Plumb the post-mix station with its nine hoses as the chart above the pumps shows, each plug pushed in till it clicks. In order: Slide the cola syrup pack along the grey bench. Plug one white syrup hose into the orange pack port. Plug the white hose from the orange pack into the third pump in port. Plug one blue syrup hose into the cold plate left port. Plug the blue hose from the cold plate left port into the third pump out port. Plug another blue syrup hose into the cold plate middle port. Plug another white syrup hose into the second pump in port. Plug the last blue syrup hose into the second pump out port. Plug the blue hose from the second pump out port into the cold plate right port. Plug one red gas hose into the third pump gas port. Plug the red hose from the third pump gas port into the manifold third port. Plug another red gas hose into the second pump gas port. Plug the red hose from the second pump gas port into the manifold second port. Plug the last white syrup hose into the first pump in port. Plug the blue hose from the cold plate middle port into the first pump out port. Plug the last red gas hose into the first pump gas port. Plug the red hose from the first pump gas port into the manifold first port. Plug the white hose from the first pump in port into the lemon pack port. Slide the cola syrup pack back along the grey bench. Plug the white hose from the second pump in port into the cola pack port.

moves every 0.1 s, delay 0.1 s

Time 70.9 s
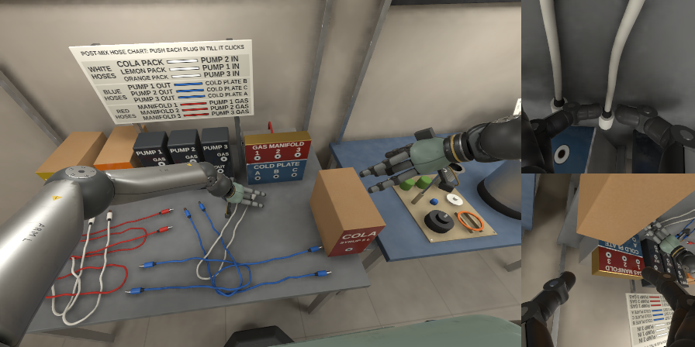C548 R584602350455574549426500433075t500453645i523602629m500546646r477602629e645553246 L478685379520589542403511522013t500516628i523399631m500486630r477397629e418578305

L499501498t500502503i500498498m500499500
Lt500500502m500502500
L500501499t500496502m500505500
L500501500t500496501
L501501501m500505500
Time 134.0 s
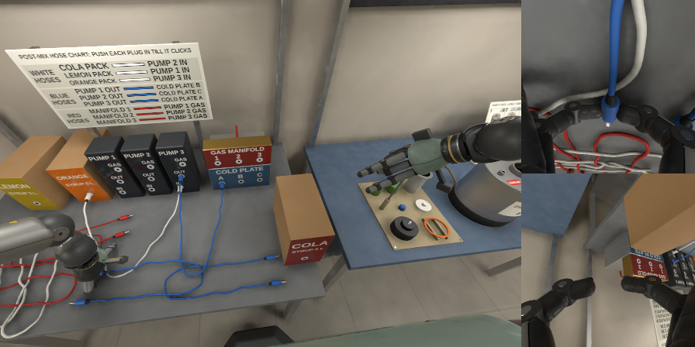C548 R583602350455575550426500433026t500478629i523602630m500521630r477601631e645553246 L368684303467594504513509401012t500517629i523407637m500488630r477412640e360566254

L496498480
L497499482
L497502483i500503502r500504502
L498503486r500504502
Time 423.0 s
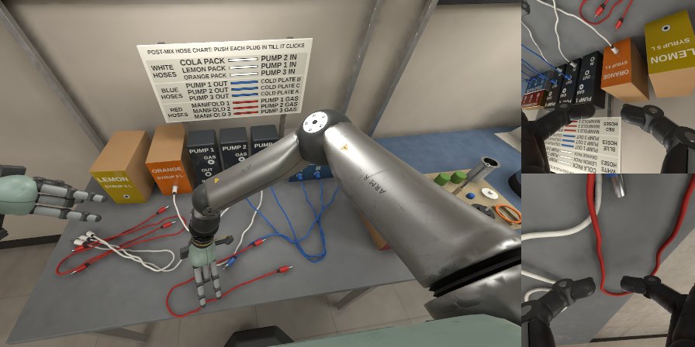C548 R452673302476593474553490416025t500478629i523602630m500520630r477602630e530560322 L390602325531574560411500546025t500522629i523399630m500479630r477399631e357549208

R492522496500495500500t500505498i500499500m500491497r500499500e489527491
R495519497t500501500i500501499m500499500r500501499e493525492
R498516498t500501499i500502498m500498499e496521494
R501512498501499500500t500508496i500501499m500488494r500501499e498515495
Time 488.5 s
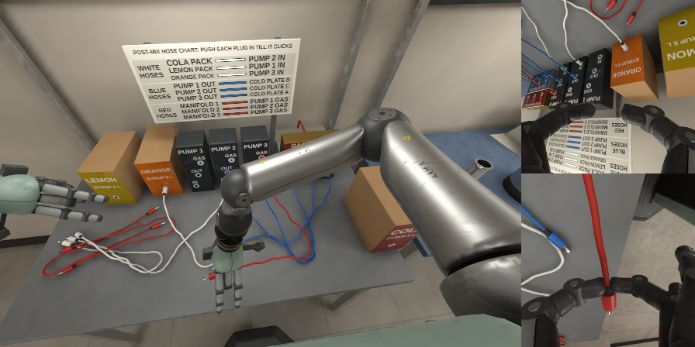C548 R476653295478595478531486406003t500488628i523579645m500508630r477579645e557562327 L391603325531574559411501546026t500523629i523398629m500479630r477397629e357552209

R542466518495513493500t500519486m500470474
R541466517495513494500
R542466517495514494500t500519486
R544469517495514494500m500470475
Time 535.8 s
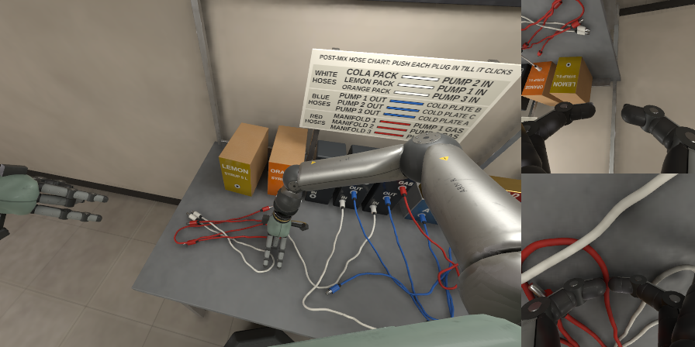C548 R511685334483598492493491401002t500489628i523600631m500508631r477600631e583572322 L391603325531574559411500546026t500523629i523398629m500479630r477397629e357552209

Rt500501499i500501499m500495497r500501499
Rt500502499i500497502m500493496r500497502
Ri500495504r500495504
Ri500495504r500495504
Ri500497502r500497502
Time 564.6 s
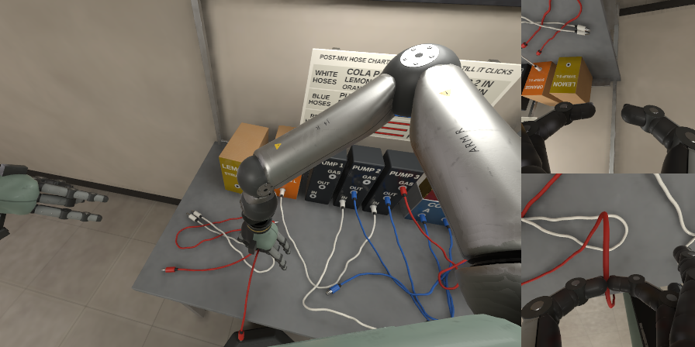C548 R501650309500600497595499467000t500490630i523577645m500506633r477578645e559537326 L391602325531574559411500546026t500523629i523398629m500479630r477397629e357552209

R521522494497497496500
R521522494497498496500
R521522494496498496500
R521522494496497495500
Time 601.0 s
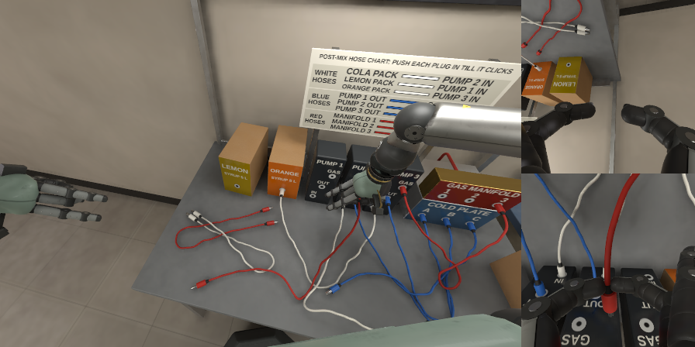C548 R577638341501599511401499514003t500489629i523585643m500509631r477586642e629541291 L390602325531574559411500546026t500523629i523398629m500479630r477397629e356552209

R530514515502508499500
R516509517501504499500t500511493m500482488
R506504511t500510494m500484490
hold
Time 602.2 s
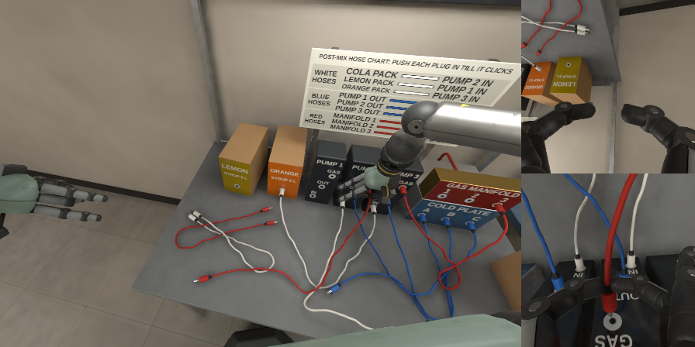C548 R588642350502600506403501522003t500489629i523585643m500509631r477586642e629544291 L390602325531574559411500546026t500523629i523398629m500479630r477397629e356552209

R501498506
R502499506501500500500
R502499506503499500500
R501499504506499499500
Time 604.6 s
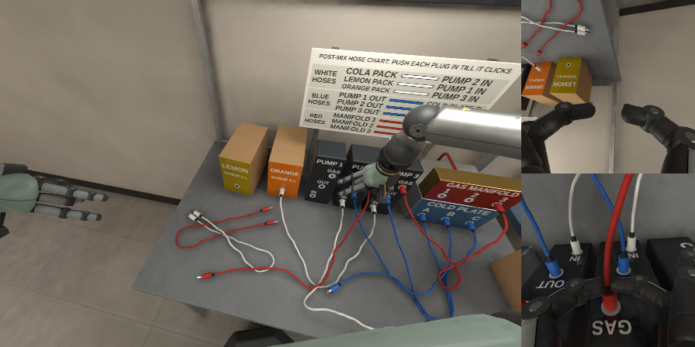C548 R590642357505598520402501522002t500489628i523585643m500509630r477586642e630544291 L390602326531574559411500546026t500523629i523398629m500479630r477397629e356552210

R500494510
R500493512
R500493516
R501492519
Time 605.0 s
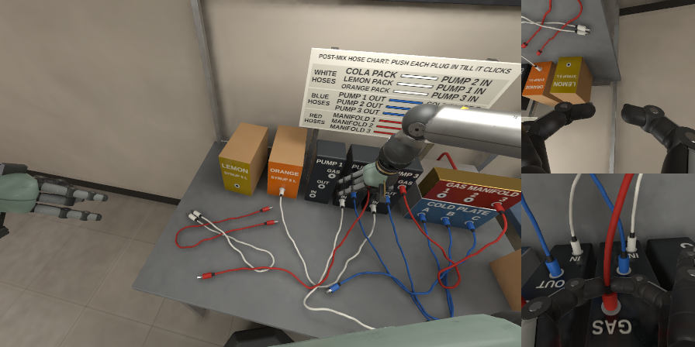C548 R590642357506598519402501522002t500489629i523585643m500509630r477586642e629544292 L390602326531574559411500546026t500523629i523398629m500479630r477397629e356552210

R501492520
R501493519
R500493514
R500494509
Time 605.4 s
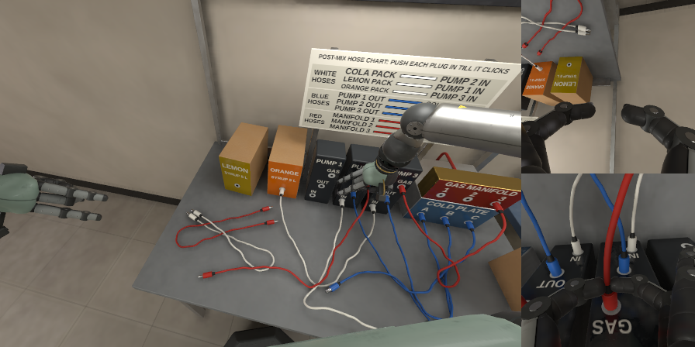C548 R590642358506598518402502522002t500489629i523585643m500509630r477586642e629544294 L390602326531574559411500546026t500523629i523398629m500479630r477397629e356552211

R499495506
R499495505
R499495506
R500495508
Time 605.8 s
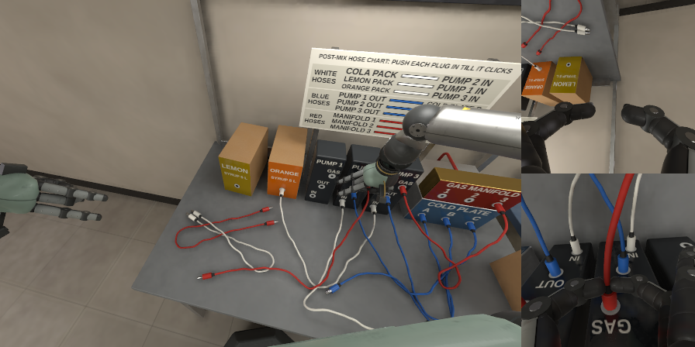C548 R589642356505598520402501522002t500489629i523585643m500509631r477586642e629544291 L390602326531574559411500546026t500523629i523398629m500479630r477397629e356552210

hold
hold
hold
hold
R500496504501500500500t500521484r500503498
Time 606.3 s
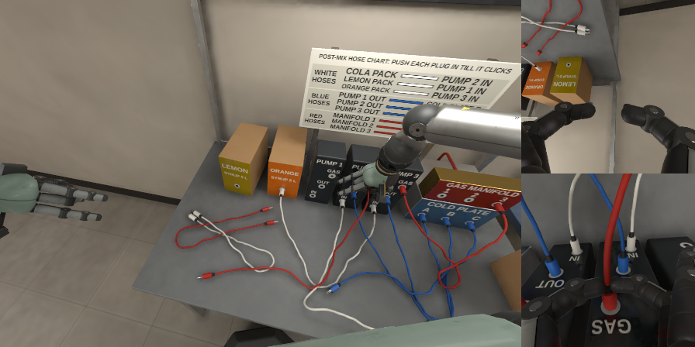C548 R589642357505598519402501522003t500489629i523585643m500509630r477586642e629544291 L390602326531574559411500546026t500523629i523398629m500479630r477397629e356552210

R500497501t500514489i500508495m500477482r500504497
R501498500t500500497i500514490m500495494r500511492
R501497500t500490500i500512491m500510500
R500495499502500500500t500489500i500513490m500513500r500516488
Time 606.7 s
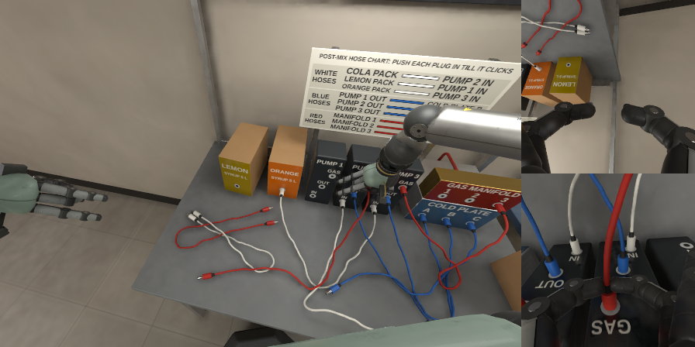C548 R589642356505598520402501522005t500487628i523592638m500509630r477590639e630544290 L390602325531574559411500546026t500523629i523398629m500479630r477397629e356552209

R499493497505500499500t500489501i500509492m500513501r500511491
R499495494506500499500t500494501i500509492r500507494
R499495494506500499500t500498500i500504496m500502500
R499495496506500499500m500499500
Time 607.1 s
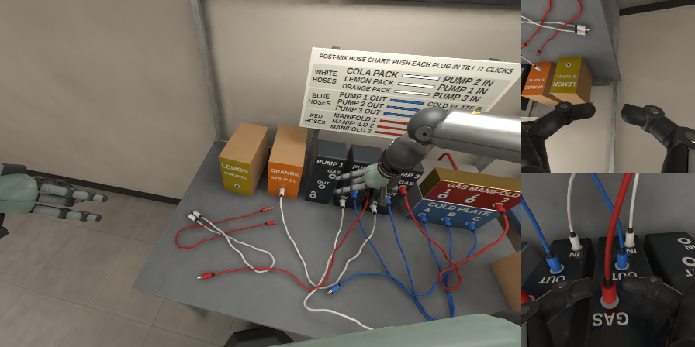C548 R589640355507596526402501522028t500477629i523599632m500522631r477603629e632545287 L390602325531574559411500546026t500523629i523398629m500479630r477397629e356552209

R499495497505500499500m500498500
R499497497503500500500i500502498
Ri500502498
R500499499
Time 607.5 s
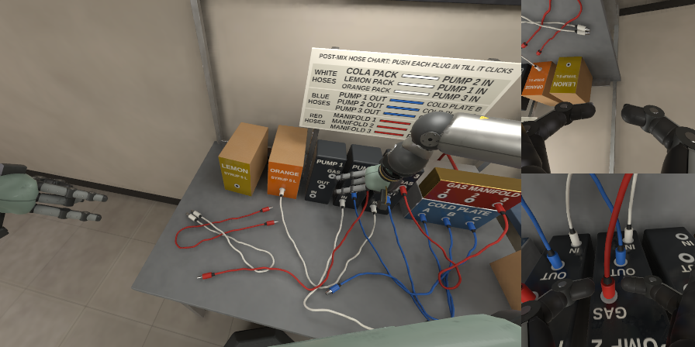C548 R588639354507594532403500522026t500477629i523597634m500521630r477603629e634545284 L390602325531574559411500546026t500523629i523398629m500479630r477397629e356552209

Ri500502498
R500500499
R500505500i500504497
R501510500
R501508499
Ri500504496
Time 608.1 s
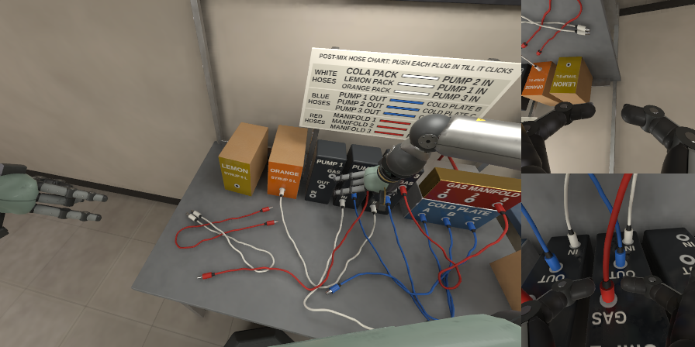C548 R588641355507594532403500522026t500477629i523597634m500521630r477603629e633546285 L390602325531574559411500546026t500523629i523398629m500479630r477397629e356552209

Ri500504496
hold
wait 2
R501500500t500503500m500497500
R501500501t500505500m500495500
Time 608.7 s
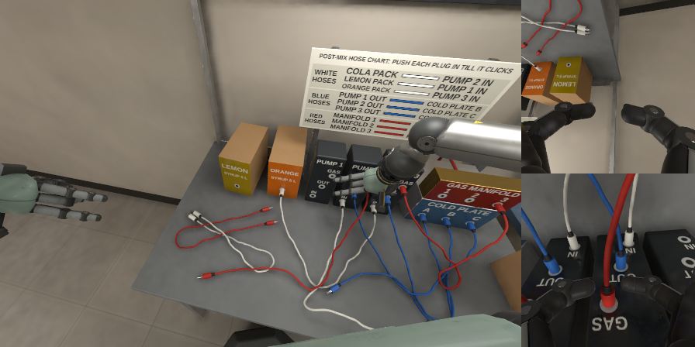C548 R588642354507594532402500522026t500477629i523599633m500521630r477603629e633546285 L390602325531574559411500546026t500523629i523398629m500479630r477397629e356552209

R501499502m500495500
R501499502t500504500m500495500
R501499501t500503500m500495500
Rt500503500m500495500
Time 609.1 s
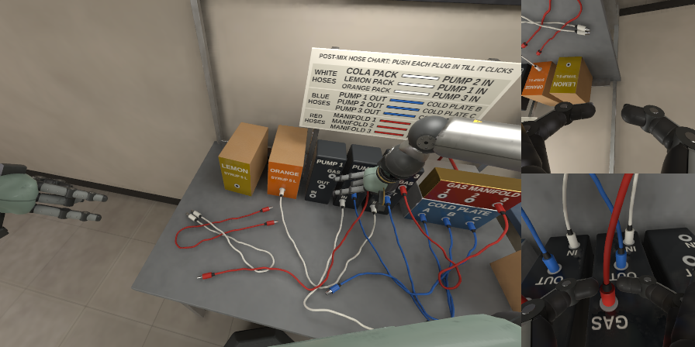C548 R589642355507594532403500522017t500482629i523599633m500516630r477603629e633546285 L390602325531574559411500546026t500523629i523398629m500479630r477397629e356552209

R500499500t500503500m500495500
Rt500504500m500495500
Rt500504500m500495500
Rt500499500m500495500
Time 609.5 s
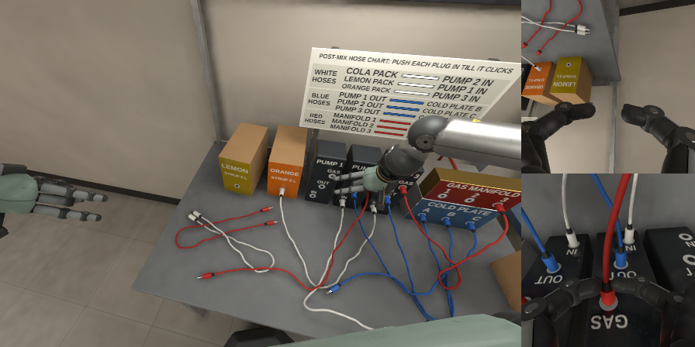C548 R589642356507594532403500522008t500485629i523599633m500510631r477603629e633546286 L390602325531574559411500546026t500523629i523398629m500479630r477397629e356552209

Rt500503498i500503497m500495497r500499501
Rt500508494i500501500m500487491r500496503
Rt500512493i500497503m500484489r500493506
Ri500494504r500494505
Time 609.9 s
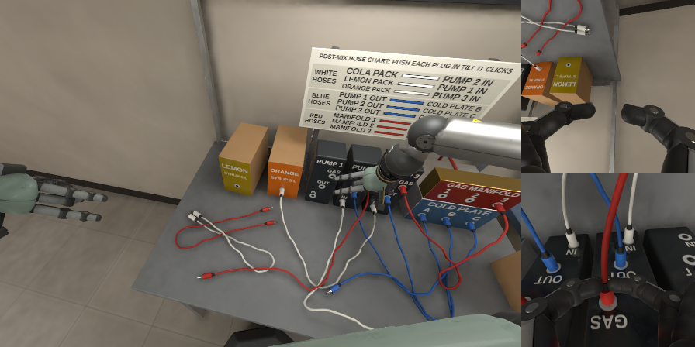C548 R589642356507594532402500522004t500486629i523598633m500507631r477602630e633546286 L390602325531574559411500546026t500523629i523398629m500479630r477397629e356552209

Rt500512493i500494505m500483488r500494505
R501499501t500512493i500493505m500482488r500494505
R502499503t500513492i500493504m500481487r500493505
R502498506t500514491m500479485
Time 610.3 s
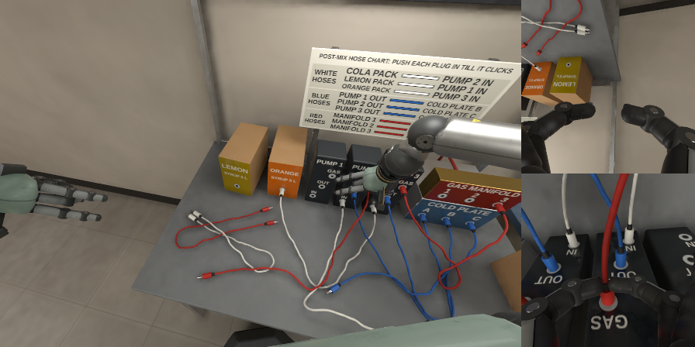C548 R589642356507595532402500522004t500486629i523592637m500508631r477595636e633546286 L390602325531574559411500546026t500523629i523398629m500479630r477397629e356552209

R503498510t500516489i500495503m500476482e495494507
R503497515t500518488i500493504m500474479e494495509
R504496519t500519486i500493504m500471476e494497509
R503498516t500521484i500495502m500469472
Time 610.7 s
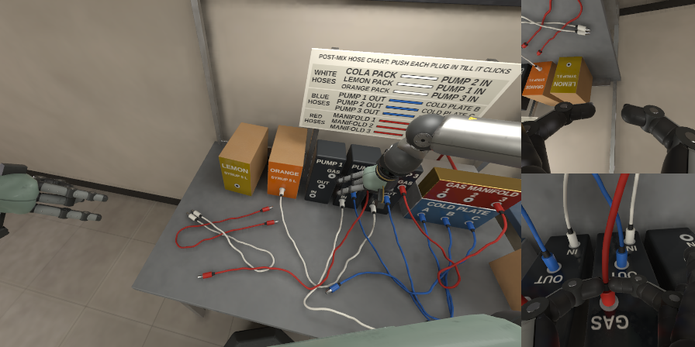C548 R589642358508595531402501522003t500487629i523585642m500508631r477586642e632546289 L390602326531574559411500546026t500523629i523398629m500479630r477397629e356552210

R502497514i500497501r500503498
R502497508i500498501
R501498503i500498501
R500498500
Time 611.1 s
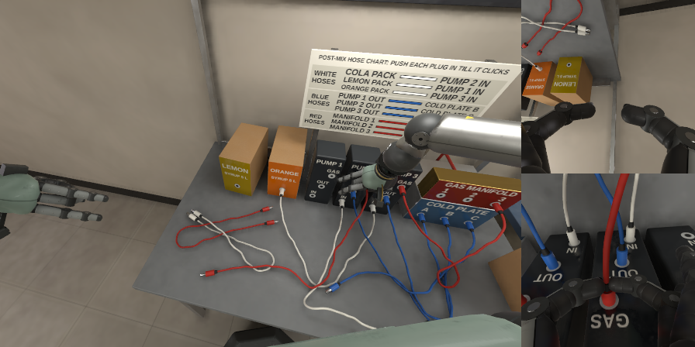C548 R590642359508595531402501522003t500488629i523579644m500508631r477586642e632546289 L390602326531574559411500546026t500523629i523398629m500479630r477397629e356552211

R500499499
hold
R500498501
R500498502
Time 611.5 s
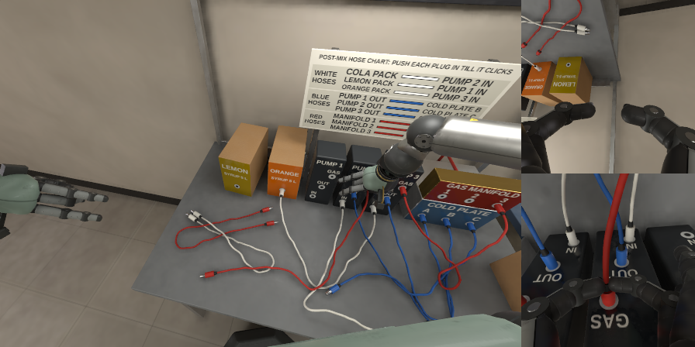C548 R589642357508595532403500522003t500488629i523578645m500508631r477586642e632546286 L390602325531574559411500546026t500523629i523398629m500479630r477397629e356552209

Rt500521484m500468471
hold
hold
R501498502t500519486i500502499m500471474r500504497
Rt500508494i500512494m500485487
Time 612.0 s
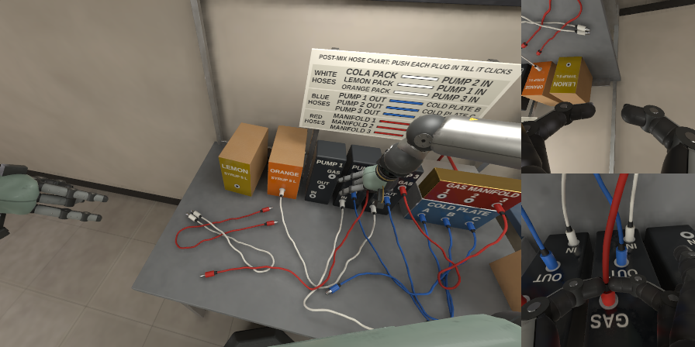C548 R589642357507595531403500522003t500488629i523578645m500508631r477586642e632546287 L390602325531574559411500546026t500523629i523398629m500479630r477397629e356552209

Rt500495499i500517490m500505497r500511492
Rt500490500i500517490m500513499r500518486
Rt500489501i500512491m500515500
R501497500t500489501i500510492r500511491
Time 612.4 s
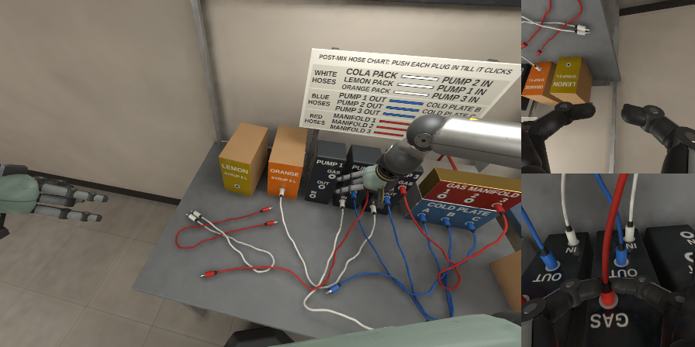C548 R589642358507595532402500522013t500484628i523595636m500514629r477595635e632546287 L390602325531574559411500546026t500523629i523398629m500479630r477397629e356552209

R500493495t500494501m500504501r500504496
R498487489t500499500r500502498
R497482485
R497480483m500499500
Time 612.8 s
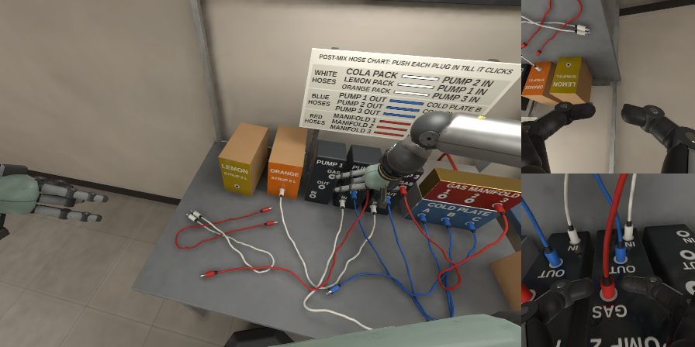C548 R589638355507594532402500522028t500476628i523602630m500521631r477602630e633545285 L390602325531574559411500546026t500523629i523398629m500479630r477397629e356552209

R497483486
R498488490
R499494495
R500498498
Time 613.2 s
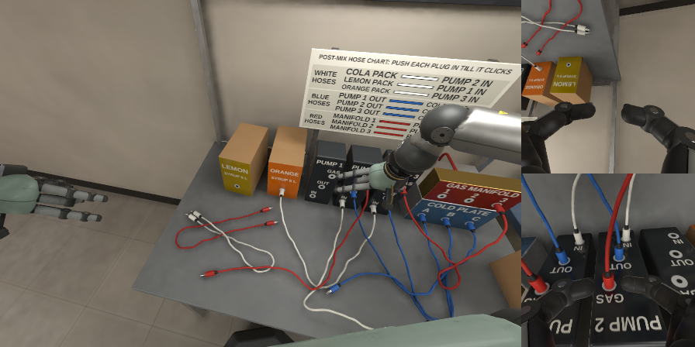C548 R588632350507594532402500522026t500477629i523602629m500521631r477602629e635545281 L390602325531574559411500546026t500523629i523398629m500479630r477397629e356552209

hold
hold
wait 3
R500499498
hold
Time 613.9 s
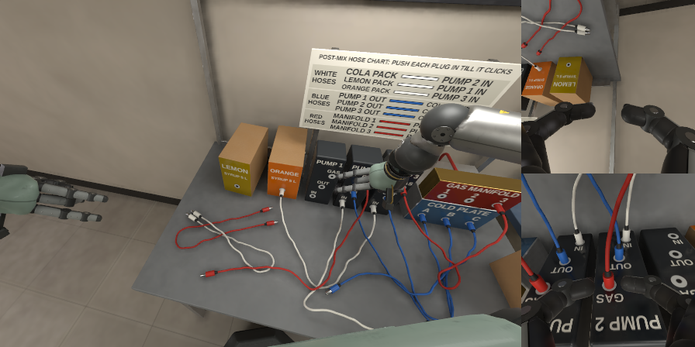C548 R587632350507594532402500522026t500477629i523602629m500521631r477602629e635545281 L390602325531574559411500546026t500523629i523398629m500479630r477397629e356552209

R500499499
hold
hold
B499501496
B497505484
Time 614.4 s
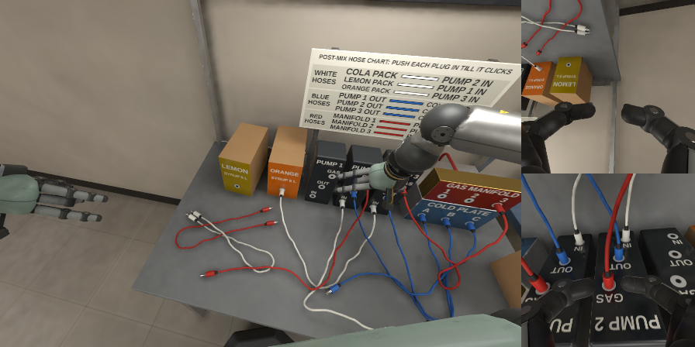C548 R587632350507594532402500522026t500477629i523602629m500521631r477602629e635545281 L390602325531574559411500546026t500523629i523398629m500479630r477397629e356552209

B493511466
B490516450
B488519439
B488521436
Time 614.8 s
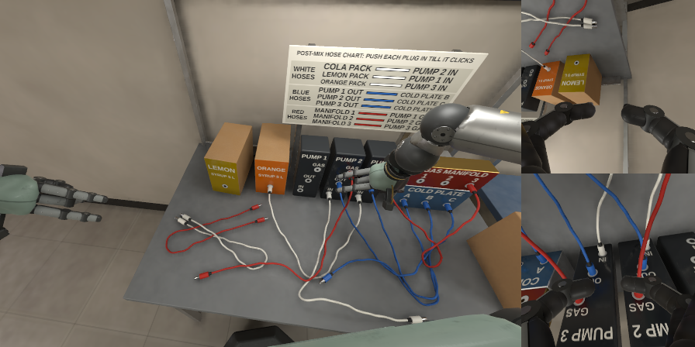C548 R587632349507595532403500522026t500477629i523602629m500521631r477602629e634544284 L390602325531574559411500546026t500523629i523398629m500479630r477397629e357552206

B487521434
B488519440
B491515450
B494511466
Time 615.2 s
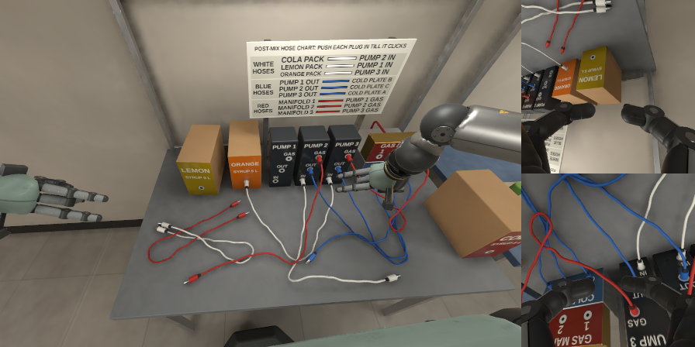C548 R587632350507594532402500522026t500477629i523602629m500521631r477602629e635545284 L390602326531574559411500546026t500523629i523398629m500479630r477397629e357552208

B497505483
hold
hold
hold
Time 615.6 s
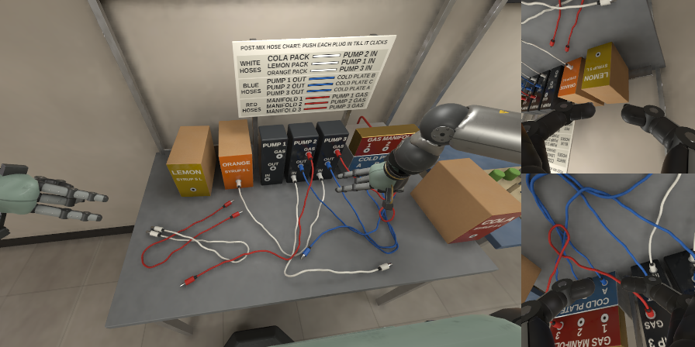C548 R587632350507594532402500522026t500477629i523602629m500521631r477602629e635545281 L390603326531574559411500546026t500523629i523398629m500479630r477397629e356552209

hold
hold
hold
hold
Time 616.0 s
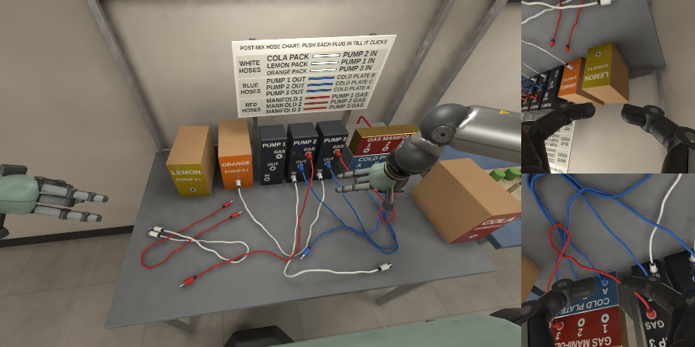C548 R587632350507594532402500522026t500477629i523602629m500521631r477602629e635545281 L390602325531574559411500546026t500523629i523398629m500479630r477397629e356552209

hold
hold
R498491493499498500500
R493485488498495501500
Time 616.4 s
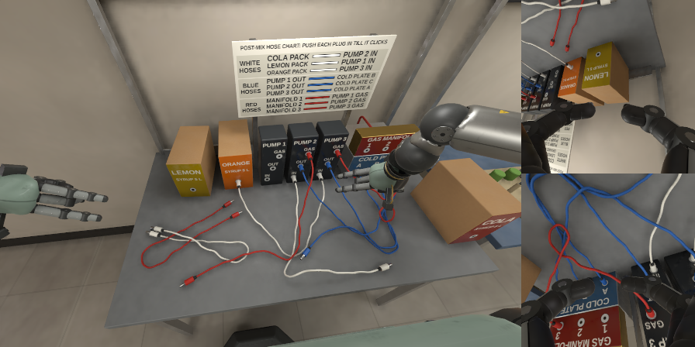C548 R587632349507595532402500522026t500477629i523602629m500521631r477602629e635544281 L390602325531574559411500546026t500523629i523398629m500479630r477397629e356552209

R484494494497489502500
R474509502496484502500
R468515505496482502500
R465515503496481502500
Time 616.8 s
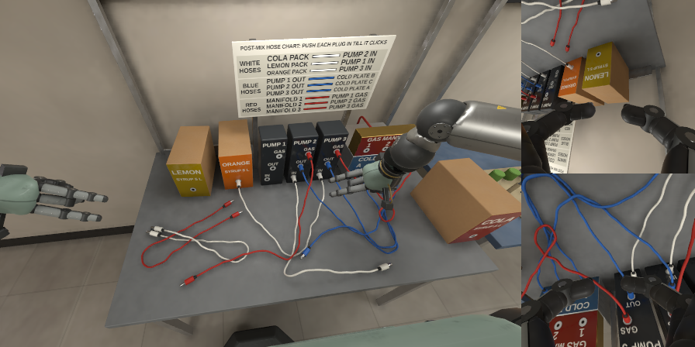C548 R578631349499596528400498504026t500477629i523602629m500521631r477602629e634544283 L390602326531574559411500546026t500523629i523398629m500479630r477397629e356552209

R465512496498481502500e488498518
R464510491499481502500e489497516
R463509488499481502500
R463510488498481502500
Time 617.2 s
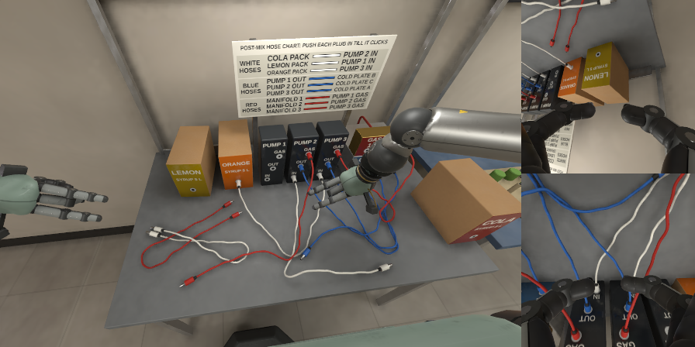C548 R563637346490597523403496475026t500477629i523602629m500521631r477602629e629543291 L390602325531574559411500546026t500523629i523398629m500479630r477397629e356552209

R463510489499481502500
R463511489499481501500
R463511488499481501500e479500522
R462510487500481501500e477500522
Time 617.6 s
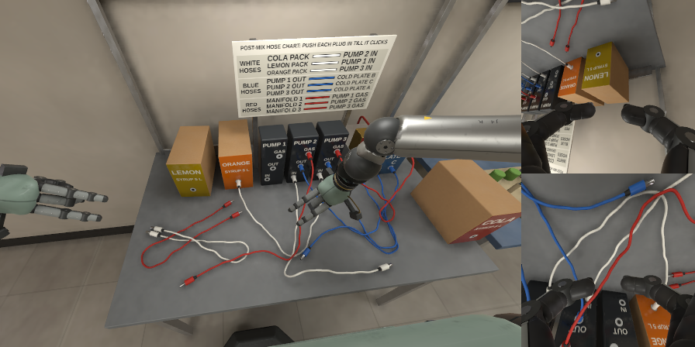C548 R546642342483597517414494449026t500477629i523602629m500521631r477602629e622544300 L390602325531574559411500546026t500523629i523398629m500479630r477397629e356552209

R462509486500481501500e478502521
R462509484500481502500e474504521
R462509483500481502500
R462509482500481501500
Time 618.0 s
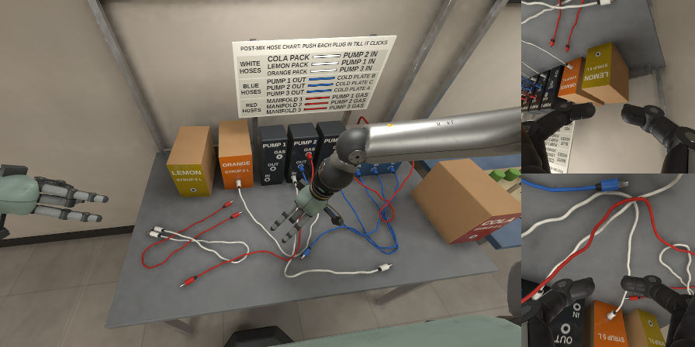C548 R529646336477597512432493427026t500477629i523602629m500521631r477602629e611544310 L390603325531574559411500546026t500523629i523398629m500479630r477397629e356552209

R462508482501481501500
R461507482501481502500
R462507482500481502500e470505516
R463507481500481502500e467504515
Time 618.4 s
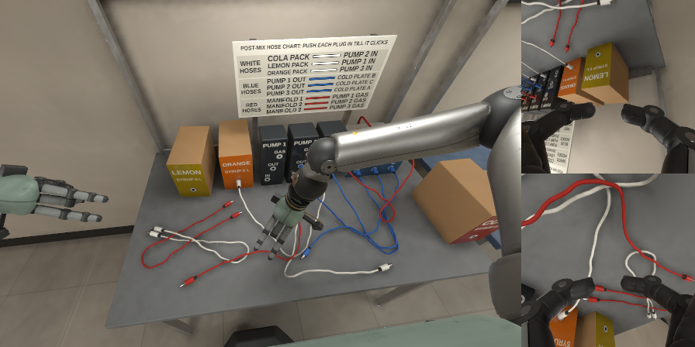C548 R512650328474596505456493410026t500477629i523602629m500521631r477602629e599547318 L390603325531574559411500546026t500523629i523398629m500479630r477397629e357552209

R462508481500481502500e465506514
R462508482500481502500e463507513 Le500498502
R462508483500481502500
R462509482500481501500
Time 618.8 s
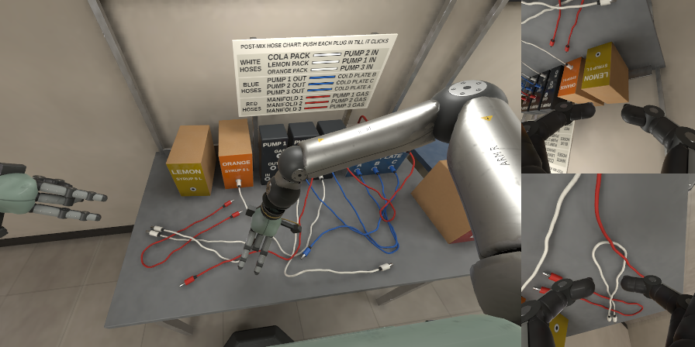C548 R494653320471596497484492402026t500477629i523602629m500521631r477602629e584549324 L391602325531574559411500546026t500523629i523398629m500479630r477397629e357553209

R462510482500482501500
R460510481500481502500
R461510482500481502500e456508503
R461509481499481502500e455506500
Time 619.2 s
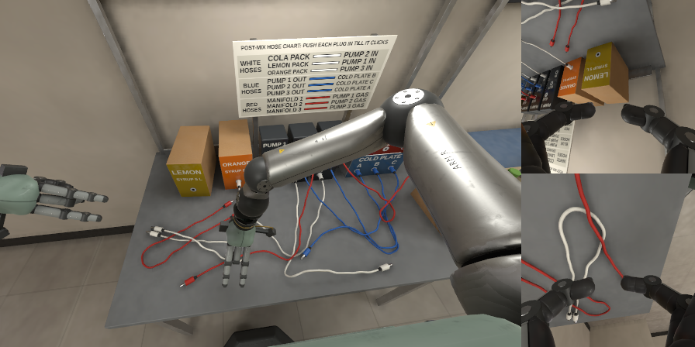C548 R477658312471595489512492401026t500477629i523602629m500521631r477602629e566553327 L391602325531574559411500546026t500523629i523398629m500479630r477397629e357552209

R461507482499481502500e454505498
R462508482500481501500
R464515483500483501500
R468522484499486501500
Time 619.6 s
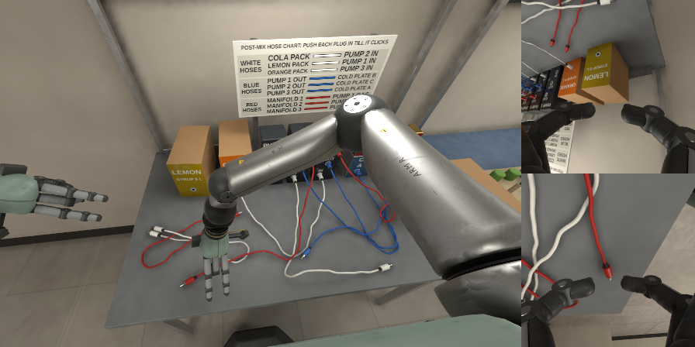C548 R460662305475595480540492409026t500477629i523602629m500521631r477602629e546555326 L391602325531574559411500546026t500523629i523398629m500479630r477397629e357552209

R478523488500492501500
R489521493500496501500
R497512497
hold
